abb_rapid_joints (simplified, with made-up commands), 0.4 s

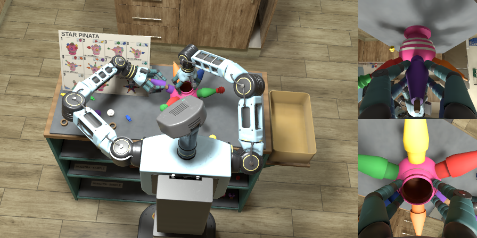R joints 129 1 -127 76 -41 72 120, 487 13 1032, 1 0 -100, -41 91 0, 54, tips 19 -35 131, 19 35 131, -19 35 131, -19 -35 131. L joints 98 56 -109 89 -20 62 1, 497 126 1017, -8 -89 -46, 100 -9 0, 24, tips 19 20 130, 19 -20 131, -19 -21 131, -19 21 131. Torso joints 675. Base. Camera -635 45 2566, 53 -1 -85, 5 -100 4
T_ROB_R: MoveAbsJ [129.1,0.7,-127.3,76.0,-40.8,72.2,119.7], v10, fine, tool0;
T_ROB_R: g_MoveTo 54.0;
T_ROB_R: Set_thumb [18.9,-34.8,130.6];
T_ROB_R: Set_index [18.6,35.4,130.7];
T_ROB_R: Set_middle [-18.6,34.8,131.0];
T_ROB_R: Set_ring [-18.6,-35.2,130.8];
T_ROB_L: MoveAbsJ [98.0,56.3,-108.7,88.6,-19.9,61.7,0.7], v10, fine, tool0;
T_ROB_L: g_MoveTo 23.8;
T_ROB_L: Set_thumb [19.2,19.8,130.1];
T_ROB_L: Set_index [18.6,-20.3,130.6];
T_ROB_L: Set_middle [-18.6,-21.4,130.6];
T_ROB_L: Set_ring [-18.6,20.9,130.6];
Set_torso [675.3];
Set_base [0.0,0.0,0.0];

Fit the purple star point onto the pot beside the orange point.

T_ROB_R: MoveAbsJ [128.5,0.7,-127.7,76.3,-41.1,71.7,119.5], v10, fine, tool0;
T_ROB_R: g_MoveTo 39.2;
T_ROB_R: Set_thumb [18.5,-23.1,129.0];
T_ROB_R: Set_index [18.6,15.6,127.1];
T_ROB_R: Set_middle [-18.6,15.0,127.1];
T_ROB_R: Set_ring [-18.6,-15.2,127.0];
T_ROB_L: MoveAbsJ [97.4,55.2,-108.6,89.0,-20.0,60.1,1.0], v20, fine, tool0;
T_ROB_L: g_MoveTo 8.8;
T_ROB_L: Set_thumb [18.1,8.6,126.3];
T_ROB_L: Set_index [18.6,-1.3,123.6];
T_ROB_L: Set_middle [-18.6,-2.2,122.8];
T_ROB_L: Set_ring [-18.6,0.9,122.8];
Set_base [0.0,-0.1,0.0];
